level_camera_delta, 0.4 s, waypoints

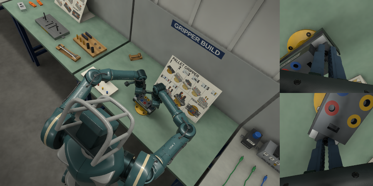R 222 1148 692, -1 100 -1, 6 1 100, 8. L 115 1149 785, 0 100 0, 7 0 100, 9. Base. Camera 1253, 9 82 57, 99 -11 0

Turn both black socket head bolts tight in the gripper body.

R497500496500588500492 L503500504500588500492 B500500500
